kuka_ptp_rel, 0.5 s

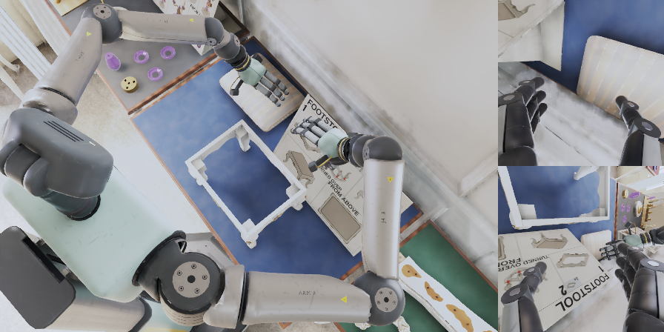R joints 74 54 -69 98 -71 20 54, 547 -162 293, 1 63 -78, 14 77 63, 110, tips 0 -64 145, 23 63 147, 0 63 147, -23 63 147. L joints 83 33 -108 76 -39 9 47, 664 108 138, 22 -45 -86, 4 89 -46, 110, tips 0 65 145, 23 -64 147, 0 -63 147, -23 -63 147. Torso joints 825. Base. Camera 124 -416 1379, 23 30 -93, 67 -74 -7

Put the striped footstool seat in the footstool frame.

R: PTP_REL {A1 3.91, A2 -11.02, A3 -4.62, A4 6.65, A5 -1.11, A6 -23.56, A7 3.81}
R: GRIP(110.7)
L: PTP_REL {A1 0.97, A2 -1.03, A3 -0.83, A4 0.07, A5 -0.74, A6 -0.84, A7 -1.96}
